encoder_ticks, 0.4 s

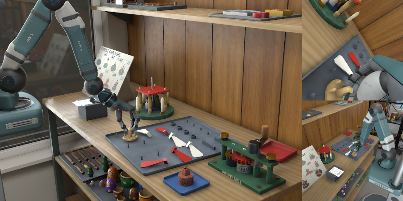R joints 21 27 140 -29 -23, 467 -151 50, 4 -26 -96, 100 -5 5, 10, tips 15 34 124, 24 59 126, 6 59 125. Torso joints 637. Base. Camera -173 -1428 637, 48 82 -31, 86 -51 -3
2282,2355,3642,1713,1790,10,15,34,124,24,59,126,6,59,125,637,0,0,2048

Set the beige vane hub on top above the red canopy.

2222,2246,3593,1874,1796,0,16,44,121,22,52,124,6,56,124,637,0,0,2048
